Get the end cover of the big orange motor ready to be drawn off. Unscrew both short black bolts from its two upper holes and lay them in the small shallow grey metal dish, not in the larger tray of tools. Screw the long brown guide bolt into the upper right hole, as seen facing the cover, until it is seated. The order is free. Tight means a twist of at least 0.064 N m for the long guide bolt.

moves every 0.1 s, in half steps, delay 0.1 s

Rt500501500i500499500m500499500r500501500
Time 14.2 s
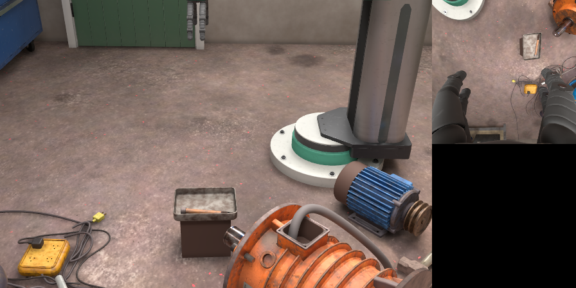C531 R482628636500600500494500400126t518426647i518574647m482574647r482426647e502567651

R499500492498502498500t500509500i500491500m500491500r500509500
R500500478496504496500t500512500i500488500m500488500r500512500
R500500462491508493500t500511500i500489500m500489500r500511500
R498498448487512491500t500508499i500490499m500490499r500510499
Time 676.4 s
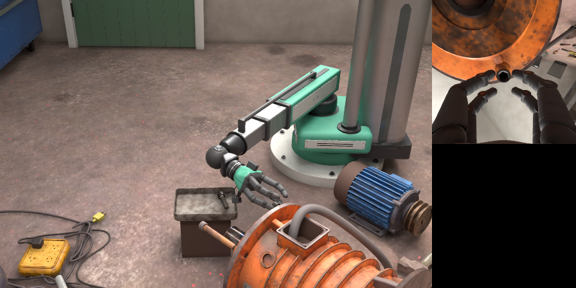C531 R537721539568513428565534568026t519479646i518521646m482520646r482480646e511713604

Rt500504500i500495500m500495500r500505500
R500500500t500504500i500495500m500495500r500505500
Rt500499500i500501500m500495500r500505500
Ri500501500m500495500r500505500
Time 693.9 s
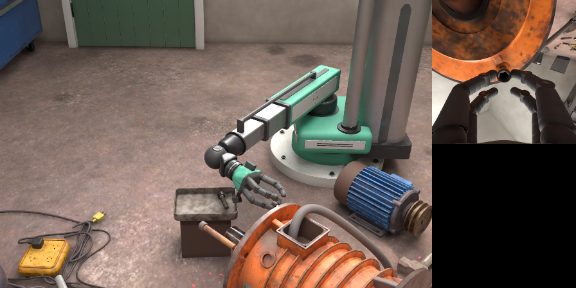C531 R537721539568513428567530568021t518482647i518519647m482519646r482481646e510713604

Rt500500499m500496500r500504500
Rm500496500r500504500
Rm500496500r500504500
Rt500499500m500496500r500504500
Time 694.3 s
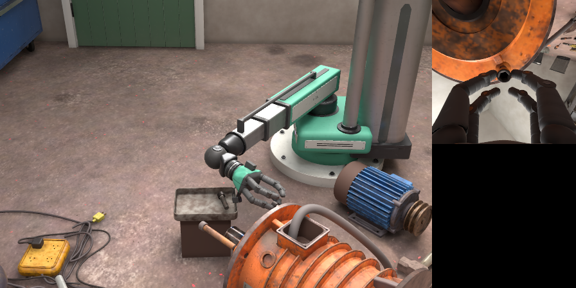C531 R537721539568513428567531568022t518482646i518520647m482515646r482485646e510713604

Rt500508497i500487495m500489495r500511495
Rt500517493i500474489m500478488r500522488
Rt500524489i500465482m500470481r500530481
R500500502496498504500i500467483m500475485r500525485
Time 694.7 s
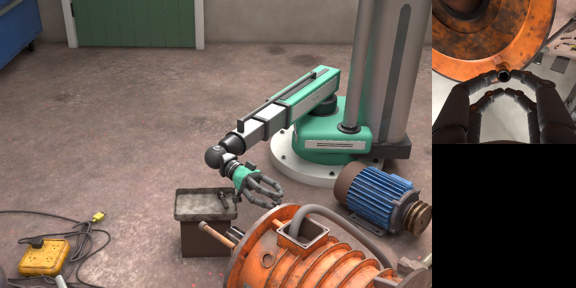C531 R537721539568513428566531568018t518483646i518518646m482506643r482494643e510713604

R505502506472494533500t500523489i500467482
R507506509447488562500i500467483
R507510509436486576500
R507512509434484578500i500467482
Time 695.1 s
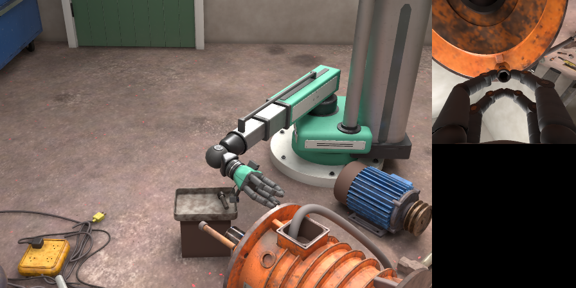C531 R537722540568514428553559561017t519484646i518517646m482505643r482495643e511713605

R505514509434482578500
R503516508434480580500
R501518506434478580500
R498518504436478580500i501465480
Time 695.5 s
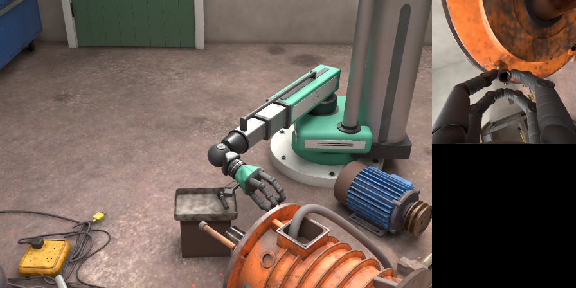C531 R538724542567519428498597524017t520485645i518518647m482505643r482495643e512713606

R494518501436476578500
R492518499436474578500
R492516497436474578500
R494516497436474578500i501468482
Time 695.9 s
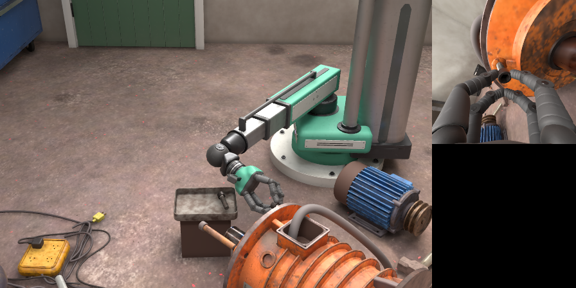C531 R537727542566524429444578473015t520485645i518516646m482505643r482495643e511713605

R491514495436474576500
R489514493436472576500i501469483
R489510491434472576500i501469483
R489508491437474569500t498517493i501476489m500481490r500519490
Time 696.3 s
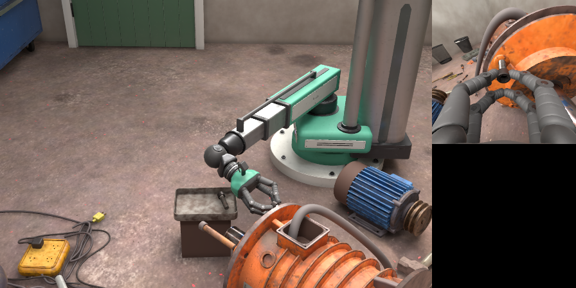C531 R535729540566526429425515435014t521485645i518515645m482505643r482495643e509713603

R493508493462482542500t499506498i500492498m500493497r500507497
R498508496488494517500t500500499i500501501m500501500r500499500
Rt500499500i500502501m500502500r500498500
Rt499498499i500503500m500503499r500497499
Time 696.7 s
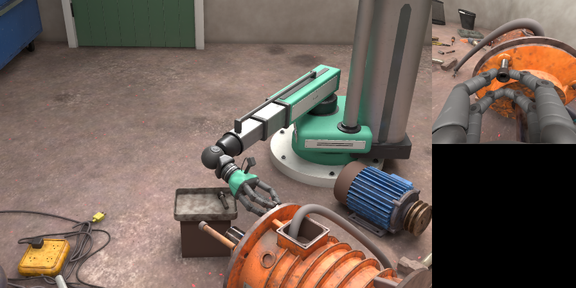C531 R533729539566526430436470429017t521483646i518516645m482506643r482494643e508713602

Rt499498500i500502500m500503500r500497500
R500502498t499498499i500501499
Ri500501499
Rt500500499m500501500r500499500
